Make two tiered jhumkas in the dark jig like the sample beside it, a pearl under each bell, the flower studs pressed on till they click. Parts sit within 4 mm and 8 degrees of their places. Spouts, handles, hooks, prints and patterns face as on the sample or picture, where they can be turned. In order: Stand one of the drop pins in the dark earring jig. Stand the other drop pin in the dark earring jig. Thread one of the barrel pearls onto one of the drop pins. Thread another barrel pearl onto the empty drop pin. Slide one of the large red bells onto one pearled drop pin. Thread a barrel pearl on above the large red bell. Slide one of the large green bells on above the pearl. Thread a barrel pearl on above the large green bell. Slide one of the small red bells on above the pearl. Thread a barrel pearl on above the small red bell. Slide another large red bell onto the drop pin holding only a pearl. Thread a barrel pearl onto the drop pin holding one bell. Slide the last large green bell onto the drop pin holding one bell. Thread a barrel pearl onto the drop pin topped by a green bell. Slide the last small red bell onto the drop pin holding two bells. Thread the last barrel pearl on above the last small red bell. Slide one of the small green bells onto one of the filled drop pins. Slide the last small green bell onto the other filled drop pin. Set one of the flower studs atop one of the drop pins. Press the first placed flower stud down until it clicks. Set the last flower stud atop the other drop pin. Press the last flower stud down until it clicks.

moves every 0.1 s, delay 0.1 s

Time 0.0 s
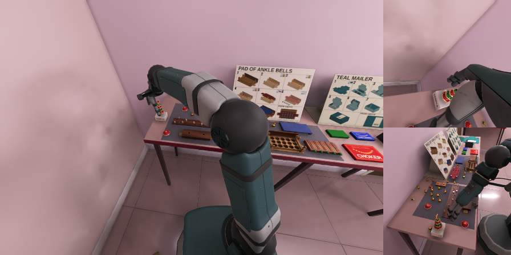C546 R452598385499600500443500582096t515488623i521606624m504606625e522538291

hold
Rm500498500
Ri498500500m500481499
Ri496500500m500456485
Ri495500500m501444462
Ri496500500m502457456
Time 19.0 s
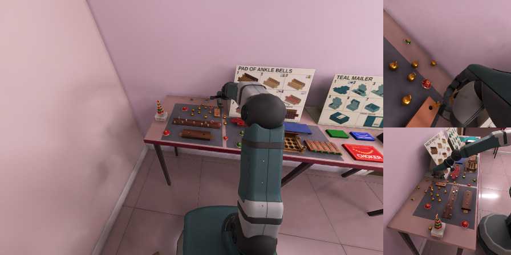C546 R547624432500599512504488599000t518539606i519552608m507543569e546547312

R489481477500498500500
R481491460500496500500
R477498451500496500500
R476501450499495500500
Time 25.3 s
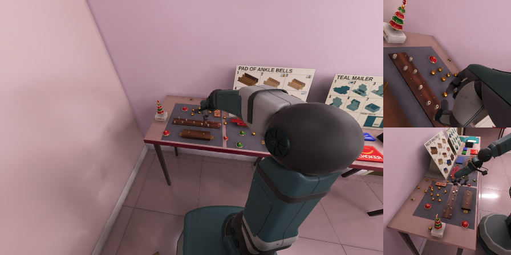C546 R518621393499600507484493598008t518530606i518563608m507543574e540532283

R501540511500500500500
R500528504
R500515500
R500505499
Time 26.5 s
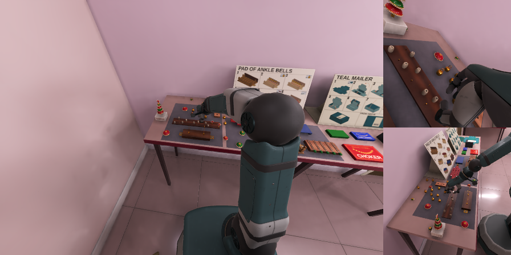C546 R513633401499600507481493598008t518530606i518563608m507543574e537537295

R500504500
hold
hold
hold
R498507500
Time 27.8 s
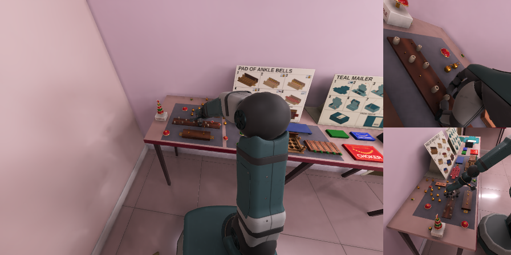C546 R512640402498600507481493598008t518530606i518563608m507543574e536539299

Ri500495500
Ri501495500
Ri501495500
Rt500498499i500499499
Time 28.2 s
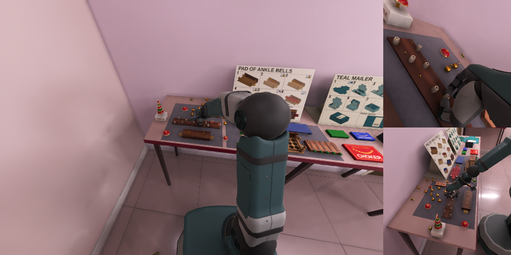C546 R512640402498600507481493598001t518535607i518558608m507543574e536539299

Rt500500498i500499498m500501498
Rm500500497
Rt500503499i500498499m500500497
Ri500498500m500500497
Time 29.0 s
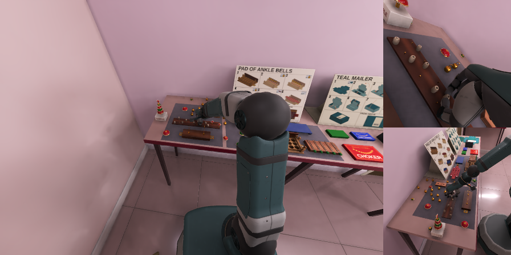C546 R512640402498600507481493598000t518535606i519556608m507543568e536539299

hold
R500498500
R500487500
R501474499
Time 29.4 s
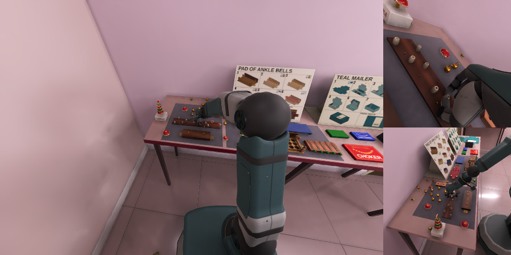C546 R512638402498600507481493598000t518535606i519556608m507544567e536538298

R502461492
R504454484
R506454474
R508458467
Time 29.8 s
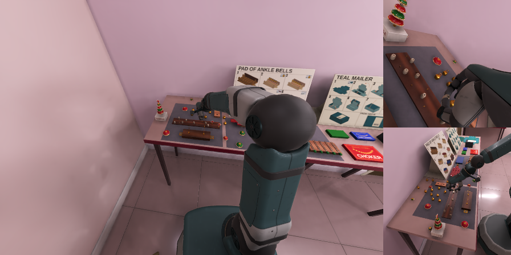C546 R513620395498600507481492598000t518535606i519556608m507544567e539533285

R510469459
R511481454
R510494459
R508503468499500500500
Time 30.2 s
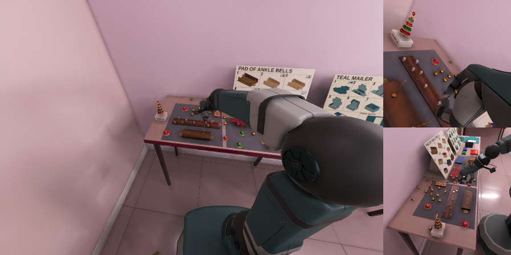C546 R518611378499600508481492598000t518535606i519556608m507544567e543529266

R504508482
R502507493
hold
R500502500
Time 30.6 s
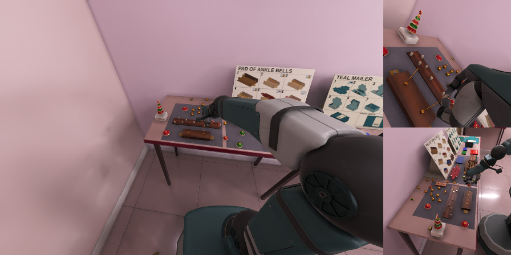C546 R519613373499600507481493598000t518535606i519556608m507544567e543529262

hold
hold
R501505500
R501510500
R501512500
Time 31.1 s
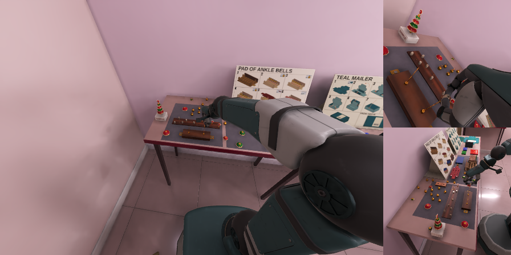C546 R519615373499600507481493598000t518535606i519556608m507544567e543529263

R500514500
R500521500
R500529501
R500533500
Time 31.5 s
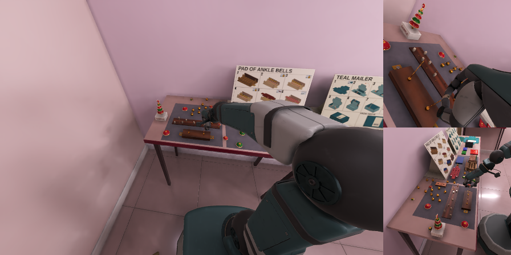C546 R519621373499600507481493598000t518535606i519556608m507544567e543529265

R500531500
R500522500
R501513500t501502500
R501506500t500501500i500499500
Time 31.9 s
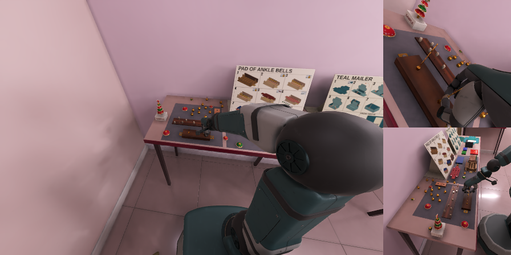C546 R519634373499600507481493598000t518535606i519556608m507544567e541530273

R500502500t500499500i500501500
Rt500496501i500503500
Rt500494501i500505500
Rt500495500
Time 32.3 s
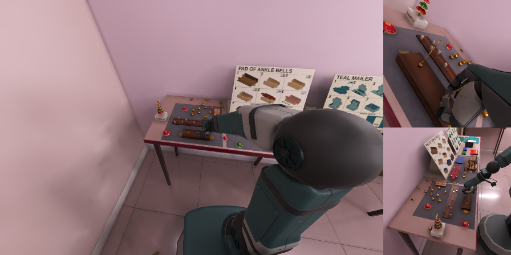C546 R519635373499600507481493598002t518533606i519557608m507544567e541530274

Rt500499499i499505500m500500503
Rm500500505
Rt500502500m500500506
hold
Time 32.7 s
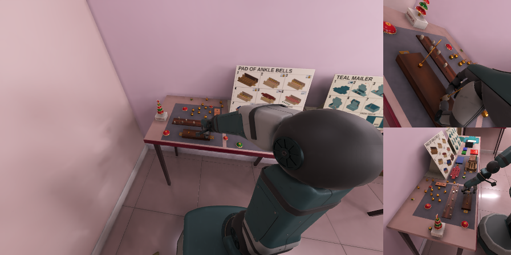C546 R519635373499600507481493598009t518529606i518563608m507543569e541530274

Rm499500503
hold
hold
R500487500
R500473500
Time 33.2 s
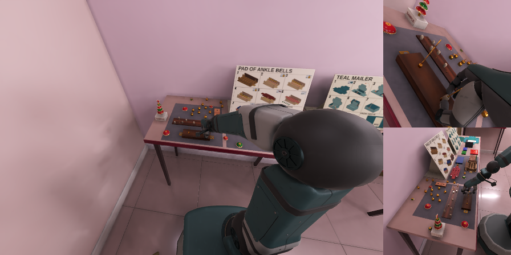C546 R519634373499600507481493598008t518531606i518564608m506543574e541530272

R501459499
R498452501
R487457509500498500500
R473471517500495500500
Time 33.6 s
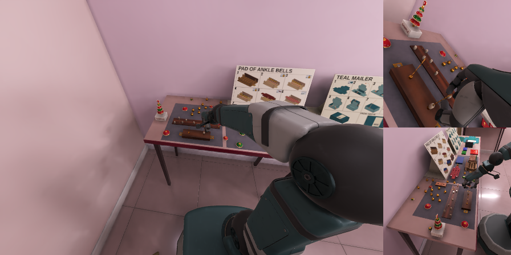C546 R518617374499600507481492598008t518531606i518564608m506543574e543529264

R462486525499493500500
R455496528500492500500
R453501528500492500500
R452504528500492500500
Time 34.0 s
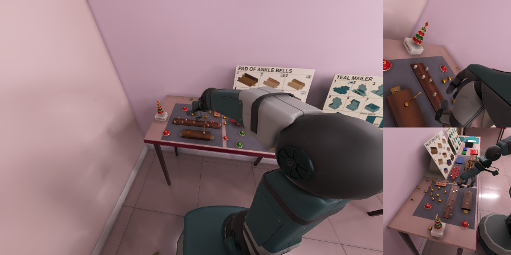C546 R502611384498600506471493595008t518531606i518564608m506543574e538531277

R454513527501493501500
R458523525501494501500
R462532523501495501500
R466537520501496501500
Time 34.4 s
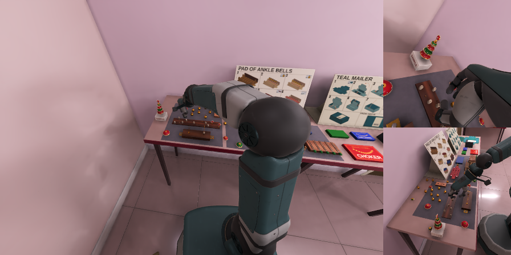C546 R484618395498600506462494592008t518531606i518564608m506543574e530537293

R475536514501497501500
R485531508
R494521503
R498512501500500500500
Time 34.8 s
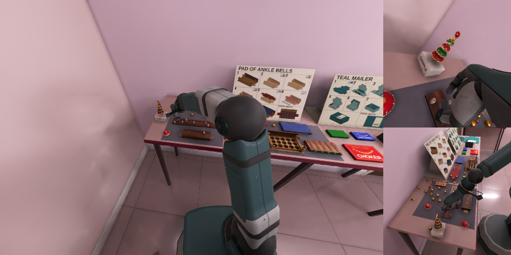C546 R475630401497600506459493591008t518531606i518564608m506543574e525541300

R499505499
hold
R500500500
hold
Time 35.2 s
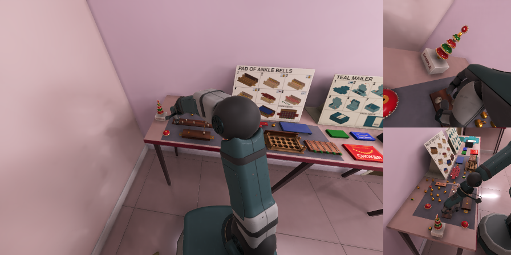C546 R475634401497600506458493591008t518531606i518564608m506543574e524543302

R500501500
R498507500
R497514500500499500500
R497515501
R499512500
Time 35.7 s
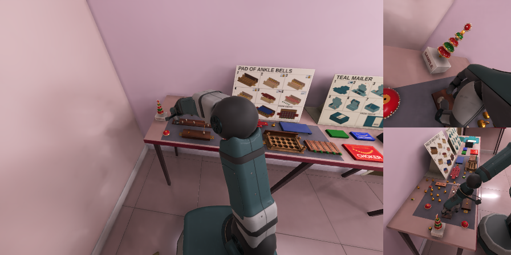C546 R474638401497600506458493590008t518531606i518564608m506543574e523544304

hold
hold
hold
Rt500505500i501495500
hold
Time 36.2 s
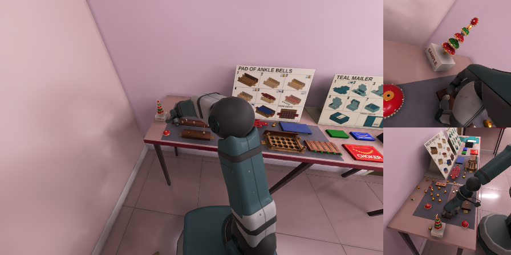C546 R474640401497600506458493590008t518531606i518564608m506543574e523544304

Ri501495500
Ri500495500
Ri500495500
Rt500498499i500499499
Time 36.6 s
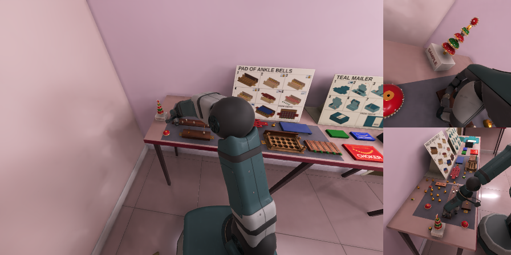C546 R474640401497600506458493590001t518535607i518558609m506543574e523544304

Rt500499499i500498498m500500497
Rt500500498i500499498
Rt500503499i500497499m500500497
Rm500500497
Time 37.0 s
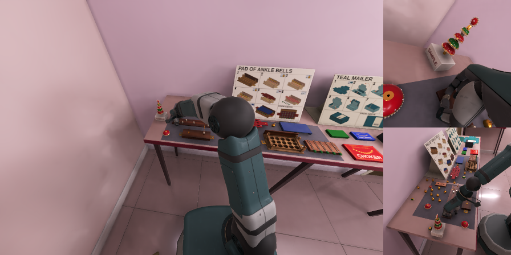C546 R474640401497600506458493590002t518533606i519557607m506543572e523544304

Rm500500497
Rm500500497
hold
Rt500503499m500501498
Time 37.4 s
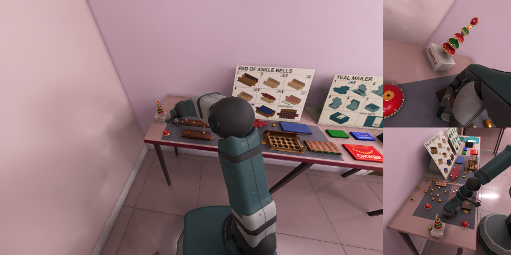C546 R474640401497600506458493590000t518534606i519556608m506543568e523544304

hold
R500493500
R500480500
R504465496
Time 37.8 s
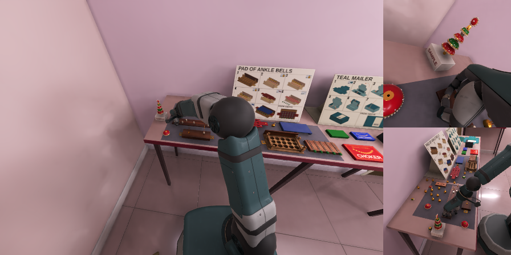C546 R474638401497600506458493590001t518535606i518557608m506544567e524543303

R512456488500501500500
R520453480500502500500
R525457473500503500500
R530465469500503500500
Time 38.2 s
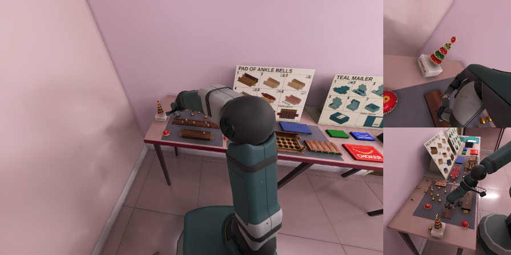C546 R478622396497600507459493591001t518535606i518557608m506544567e528537294

R535475464500504500500
R535487464499504500500
R530498469499503499500
R521505480499502499500
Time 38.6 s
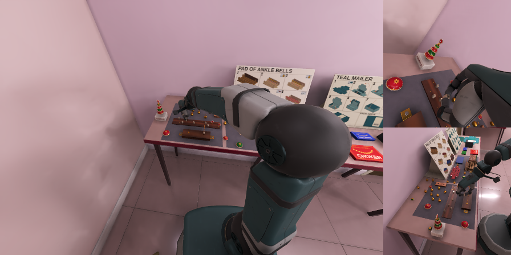C546 R493611380497600507465492593001t518535606i518557608m506544567e539530273

R511508491
R504507498
hold
R501501500
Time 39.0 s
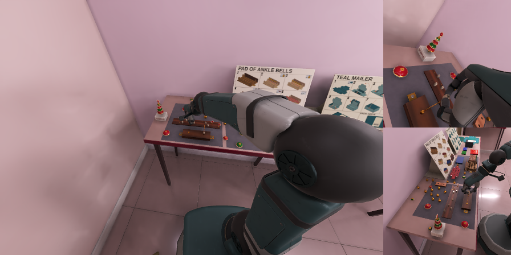C546 R497613376498600507466493594001t518535606i518557608m506544567e540529270

hold
hold
R500505500
R501510499
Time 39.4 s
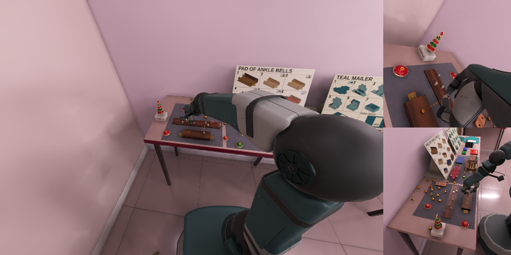C546 R497614376498600507466493594001t518535606i518557608m506544567e540529271

R501512499
R501513500
R500521500
R500530500
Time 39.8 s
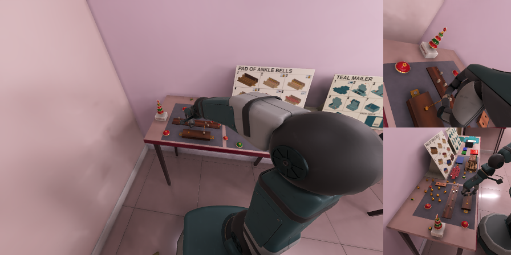C546 R497621376498600507466493594001t518535606i518557608m506544567e539530273

R500533500
R500532500
R500523500
R500514500t500502499
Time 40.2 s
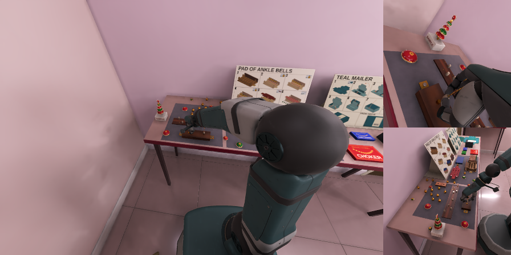C546 R497633376498600506466493594001t518535606i518557608m506544567e537531279

Rt500501500i500499500
R500501500t500499500i500501500
Rt500496500i500503500
Rt500495500i500505500
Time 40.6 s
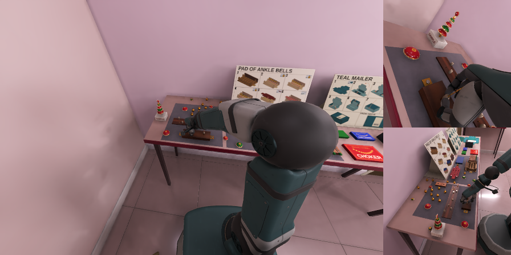C546 R497635376498600507466493594003t517534606i518558608m506544567e536532281

hold
Rt500499500i499504500m500499503
Rm500499505
Rm500500506
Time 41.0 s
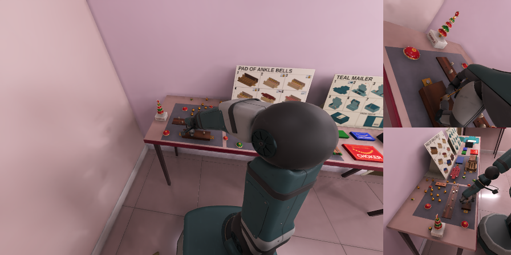C546 R497635376498600507466493594008t517530606i518563608m506543569e536532281

Rm500500502
Rm500500502
Rm500500502
hold
R501498500
R501488500
